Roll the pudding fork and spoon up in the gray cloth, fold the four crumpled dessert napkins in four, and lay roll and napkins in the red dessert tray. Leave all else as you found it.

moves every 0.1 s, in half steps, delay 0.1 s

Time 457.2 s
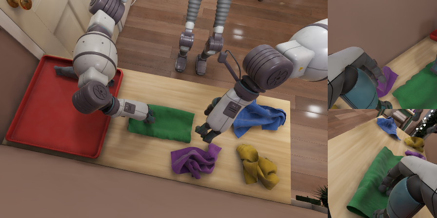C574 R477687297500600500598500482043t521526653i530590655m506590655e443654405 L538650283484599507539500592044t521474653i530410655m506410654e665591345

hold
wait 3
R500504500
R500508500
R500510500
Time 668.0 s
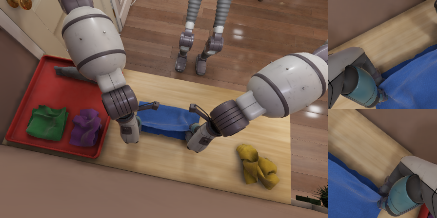C574 R475685288506590543488544411000t520553652i531564655m506560654e435590390 L531685281492588547525456586000t520450653i530438655m504440654e635591339

Rt501481502i500515500m500517502 Lt502515500i499482500m502483501
Rt502478502i499518500m500515500 Lt502520500i499479500m501482500
Rt502480501i499517499m500515500 Lt501520502i499482500m501484501
Rt500493500i499508499m500508499 Lt500508501i500492500m500491501
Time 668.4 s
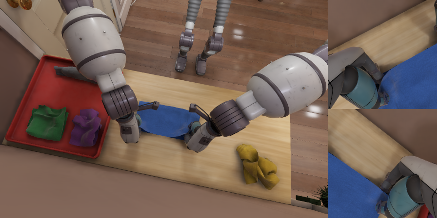C574 R475685288506590543488544411020t521537654i531579655m506576655e435590390 L531685281492588547525456586022t522464653i530420655m505423654e635591339

Ri500501500 Li500499500m500496501
Ri500499500
Rt500501500m500499500 Lt500499500
Rt500501500
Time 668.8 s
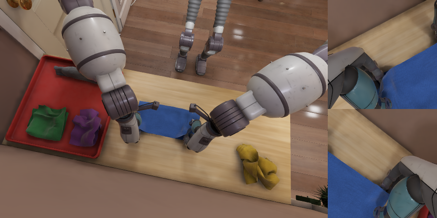C574 R475685288506590543487544411029t521533653i530583655m506583654e435590390 L531685281492588547525456586032t522468654i530416655m506416655e635591339

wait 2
R500498494 L498500494
R498496488 L495498487
R496494484 L493496481
R496496482 L494494479
